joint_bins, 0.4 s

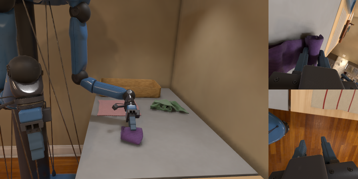R joints 23 -3 129 0 -113 -73, 403 -352 984, 22 -9 -97, 74 -63 23, 40. L joints 12 -7 90 59 -67 6, 479 120 845, 47 -71 -53, 30 -43 85, 28. Torso joints 742. Base. Camera 809 -650 1306, -38 88 -28, 91 42 6

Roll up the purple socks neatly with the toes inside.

128 128 128 128 128 128 110 126 124 174 70 93 176 151 128 128 128 128
